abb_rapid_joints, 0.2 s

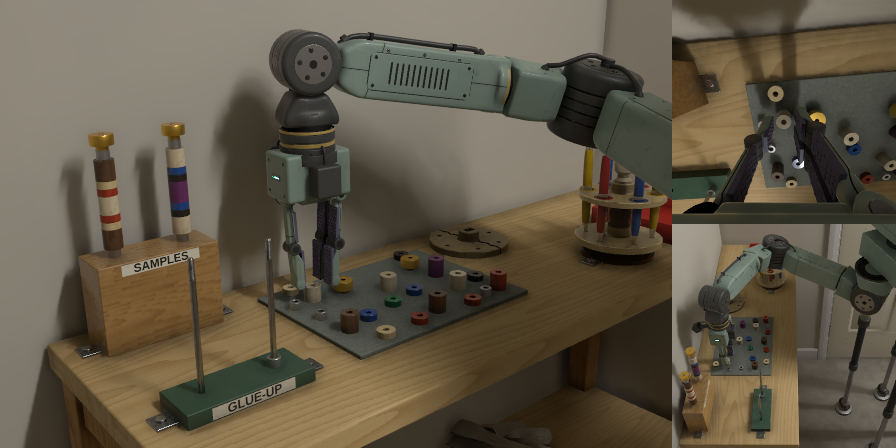R joints 55 100 -79 98 101 -99 -105, 735 -43 45, 0 0 -100, -50 -86 0, 26. Torso joints 601. Camera 314 702 374, 44 -85 -30, -89 -45 -2
MoveAbsJ [54.6,99.6,-79.2,97.5,101.3,-99.3,-105.0], vmax, fine, tool0;
g_MoveTo 25.9;
Set_torso [601.4];

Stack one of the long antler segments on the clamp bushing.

MoveAbsJ [54.6,99.2,-79.5,97.9,100.8,-99.0,-104.8], vmax, fine, tool0;
